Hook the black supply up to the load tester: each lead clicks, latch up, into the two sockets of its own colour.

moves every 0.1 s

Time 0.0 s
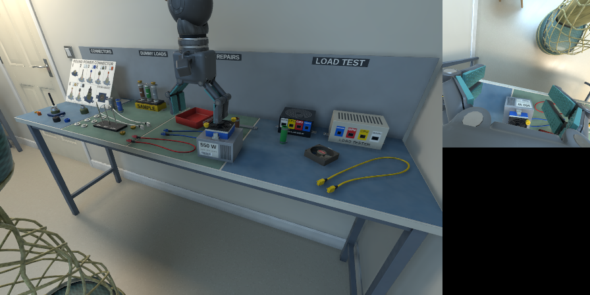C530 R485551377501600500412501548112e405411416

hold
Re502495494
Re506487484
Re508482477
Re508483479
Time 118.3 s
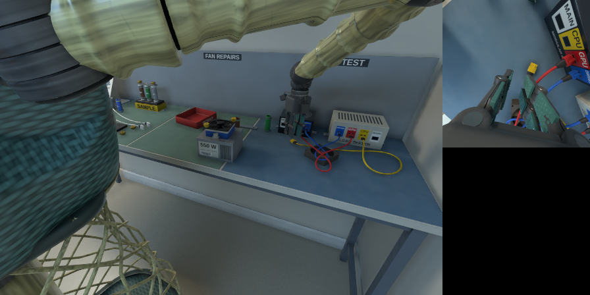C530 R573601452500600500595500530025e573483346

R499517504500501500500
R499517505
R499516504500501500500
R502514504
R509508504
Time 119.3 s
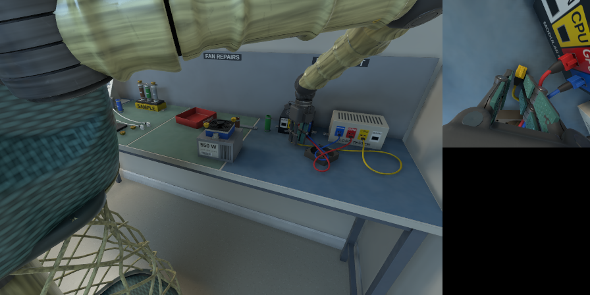C530 R580611456500600500596500528025e573490353

R501509501
R500507501
R500504500
hold
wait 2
R501502499
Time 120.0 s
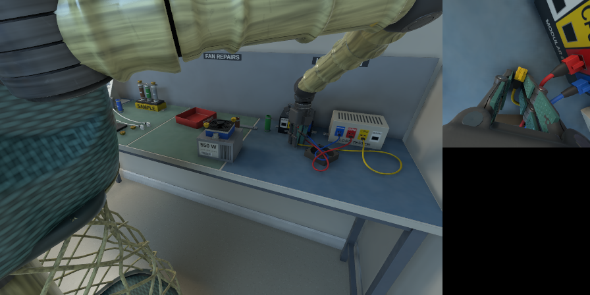C530 R580614456500600500596500528025e573492354

R501503498
hold
hold
R500501499499501500475
hold
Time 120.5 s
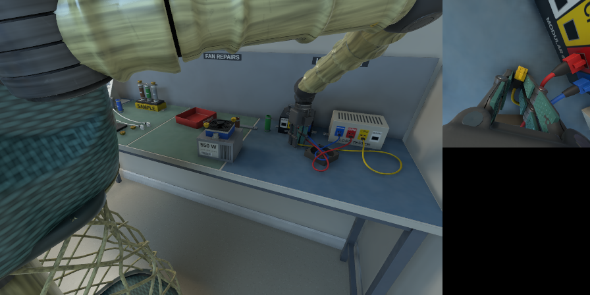C530 R580614455500600500596500528021e573492354

R501501499500500500500
hold
hold
R500501500
R497500499499502500500
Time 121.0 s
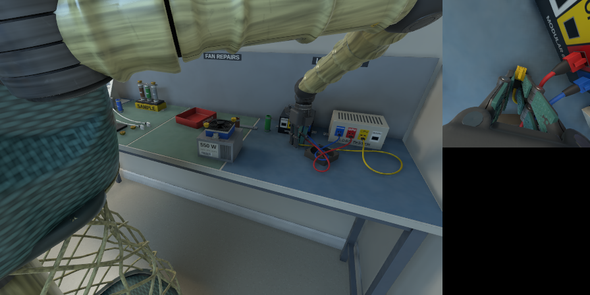C530 R580614455500600500596500528017e573492353

R493498498500505500500
R489494498500508500500
R486490499500511501500
R486486502500515501500
R488481507499518500500
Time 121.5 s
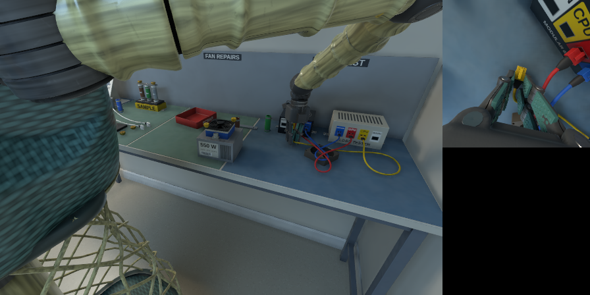C530 R574609455500600500600500507017e573488352

R491479512499521500500
R494482514500524500500
R497487513500523500500
R499493510500520500500
R500497508500517500500
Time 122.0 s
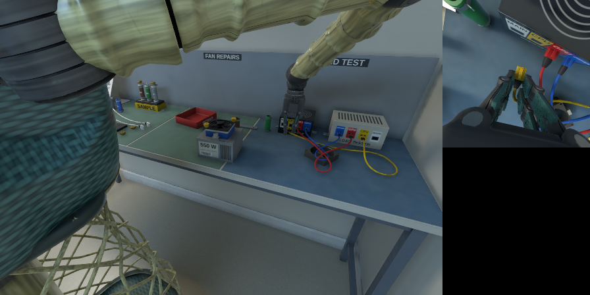C530 R572602461500600500594500467017e571483357

R500499506500513500500
R499499505500509500500
hold
hold
R500499500
hold
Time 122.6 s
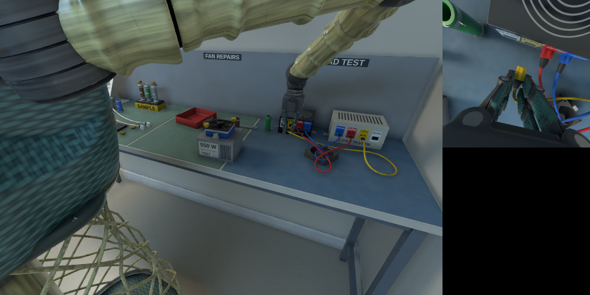C530 R572602463499600500590501457017e570482359

R502501505503500498500e501503499
R506504513507500496500e501504498
R508506516509500495500e501505500
R508505516508500496500
R507503513505500497500
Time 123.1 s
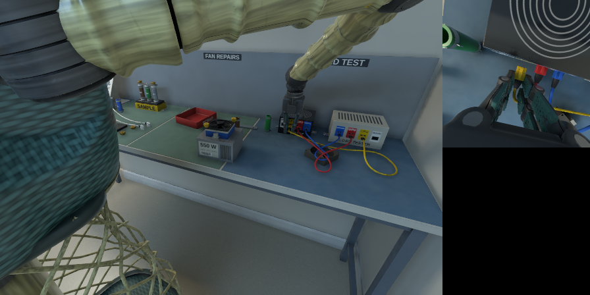C530 R575604470505599512590500457017e571485359

R505501510
R503499508
R503498507
R502498505
R502498504
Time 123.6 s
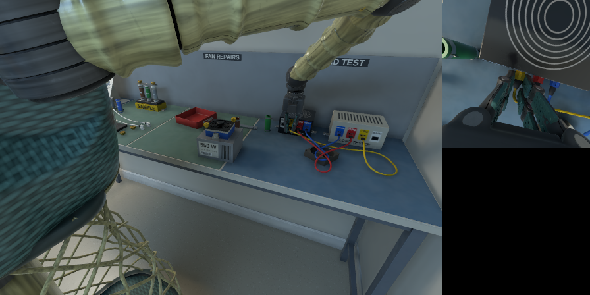C530 R576605472505599512590500457017e570486362

R501498505
hold
hold
R502498507
R504498509
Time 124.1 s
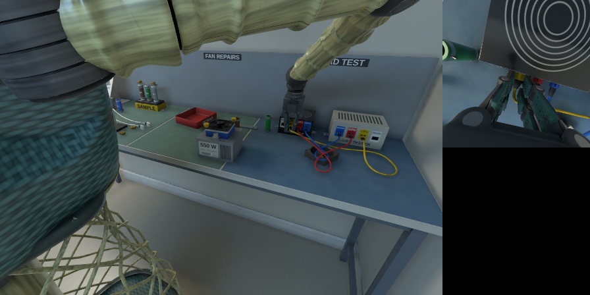C530 R577605473506599511590500457017e570486363

R504498510
R504498509
R504498509
hold
R502498505502500499500
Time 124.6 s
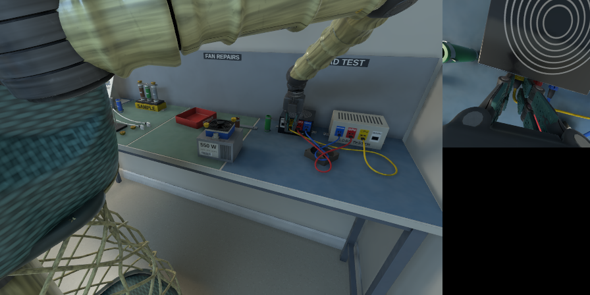C530 R577605473505599511591500458017e569487364

R500499502
R499499502
R499498502
R500498502
hold
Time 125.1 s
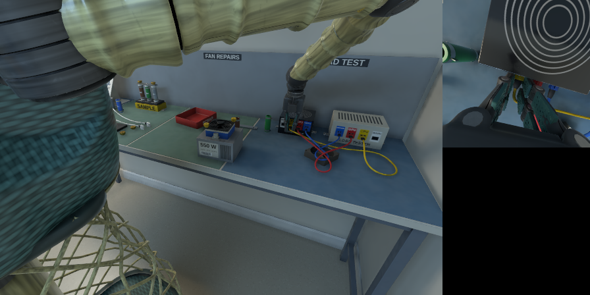C530 R577605473505599512591500458017e570486363

R500498502501500500510
R500498502501500500505
hold
hold
R499498500
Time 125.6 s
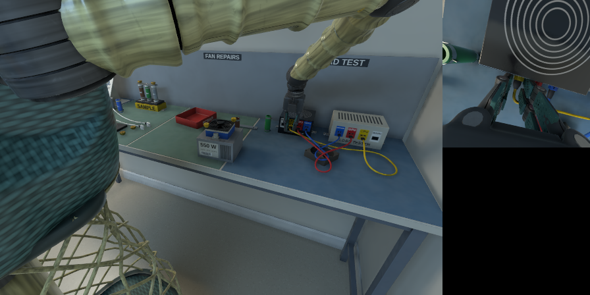C530 R577604474505599512591500457022e570486363

R499489500
R497478500
R486470501500496500500
R472468501499492500500
R459469502499490500500
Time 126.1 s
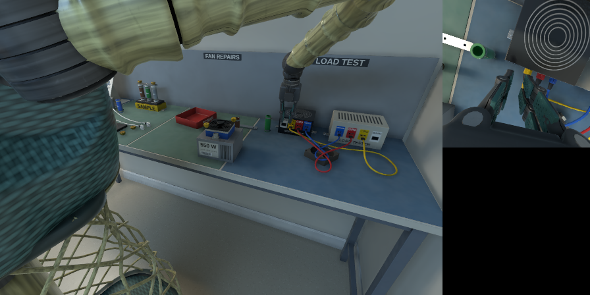C530 R569591474505599512593500464022e569479360

R450472503499488500500
R445477503498487501500
R443483503498487501500
R442487504498487501500
R441489504498487501500
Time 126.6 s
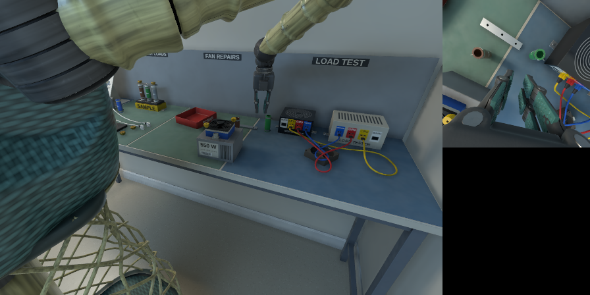C530 R539581474501599511599500488022e566469363

R441491504499487501500
R441493505499487500500
R442494507498488500500
R442496510498488501500e487496530
R443499514498487501500e486501534
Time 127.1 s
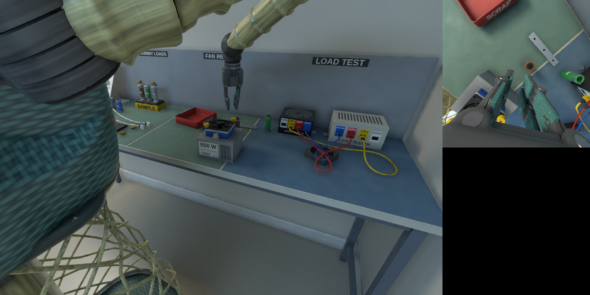C530 R507578477499600508599500511022e559464376

R442501516499487500500e483502538
R443502518499487500500e479500541
R444504519499487500500e478503541
R445504521499488500500
R445504521499488501500
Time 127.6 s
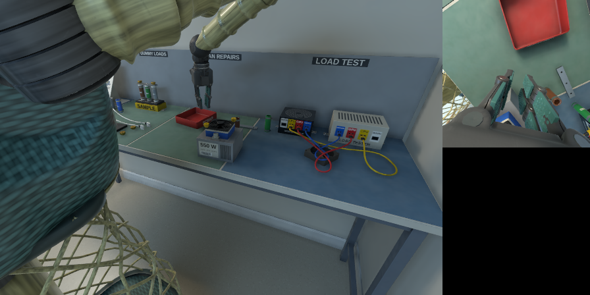C530 R476579486498600505594500535022e547465398

R445504520499487500500
R445505520499487500500
R445504521499488500500
R445505521499488500500
R445505520499487500500
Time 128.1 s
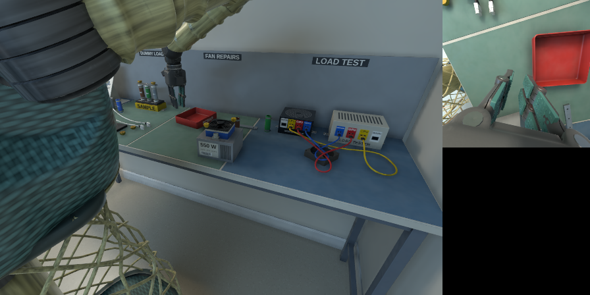C530 R445582496498600502583501556022e528469420

R445507520500487499500
R446511520500487499500
R448516519499487500500
R454521518499488500500
R460524515500489499500
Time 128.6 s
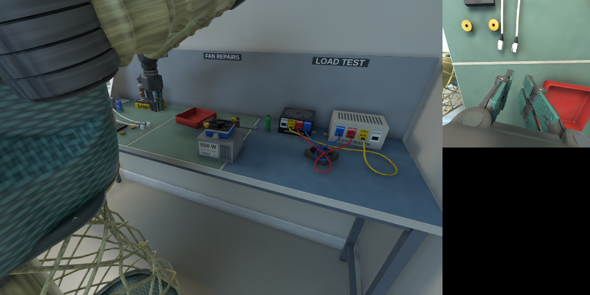C530 R417590505499600500567501574022e506479438

R470522511501491499500
R478519508501493500500
R485515506500495500500
R490511504500497500500
R495506502
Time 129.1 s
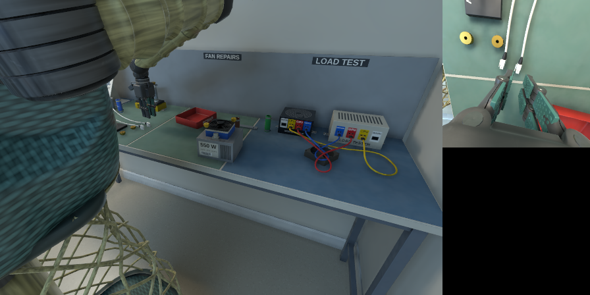C530 R407599509500600499559501581022e494487444

hold
hold
hold
R500500500
hold
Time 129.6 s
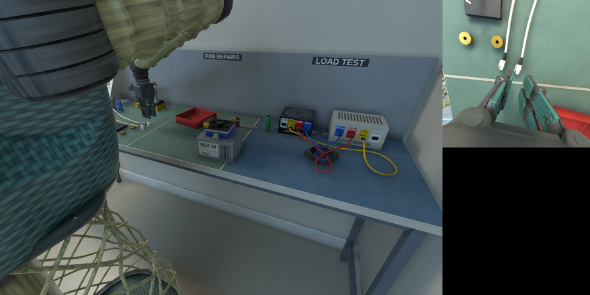C530 R407599509500600500559500581022e494488445

R500500499
hold
hold
hold
R498511501500499500504
R496522503
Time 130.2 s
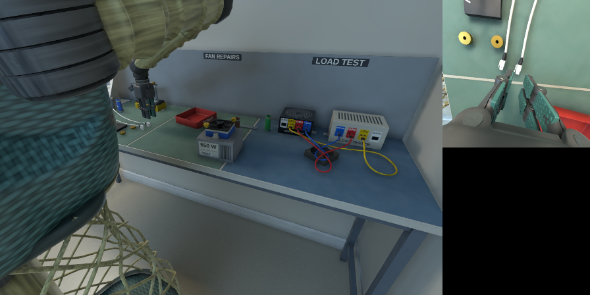C530 R407601509500600500559500581026e494489445

R495526503
R496522503
R498517500
R500513499
R500509500
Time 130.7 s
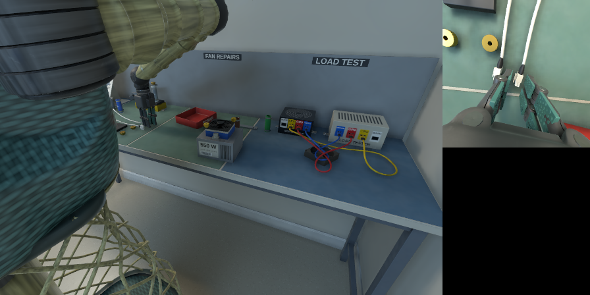C530 R406612509500600500558500581026e491496447

R500507500
R500504500
hold
hold
R500500500500500500482
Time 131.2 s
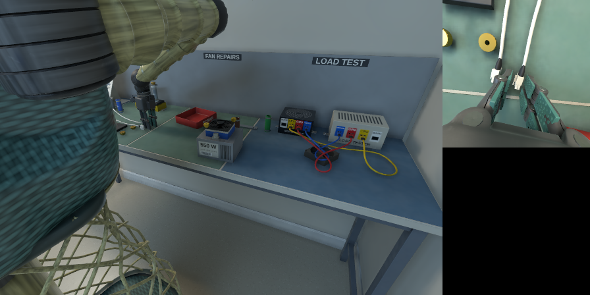C530 R406614509500600500558500581026e491498447

hold
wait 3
R500499500500500500495
hold
R503495497
R507491494
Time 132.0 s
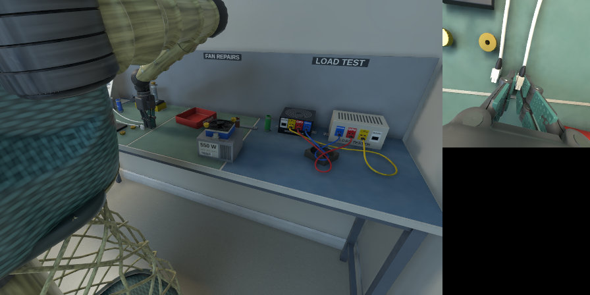C530 R406613509500600500558500581013e491497447

R514491490
R520494485
R530496480
R538497476
R544496473
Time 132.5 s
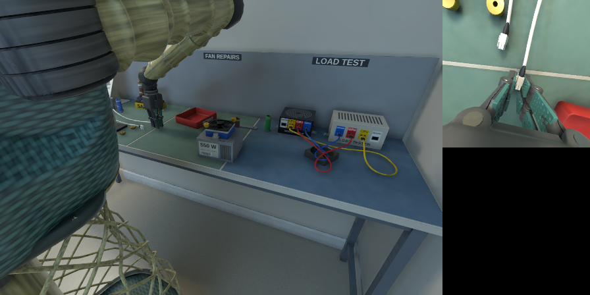C530 R420610501500600500558500581013e504491440

R546493474499498500500
R547488478499497500500
R547485481499496500500
R547482485499495500500
R548479487500494500500
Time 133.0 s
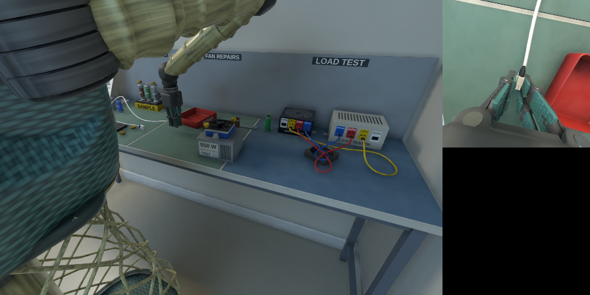C530 R446603490499600500553500585013e526483426

R548477488500494499500
R547477489499494499500
R546480489499494500500
R547482488500494500500
R549484486500495500500
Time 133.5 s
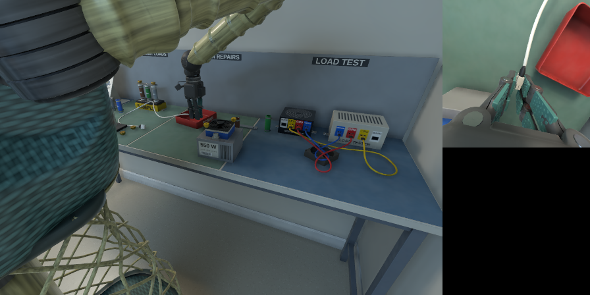C530 R472592485500600500543500590013e543475407

R549486485499496500500
R550490483499497500500
R550493482500497500500
R550496481500497499500
R550498481500496499500
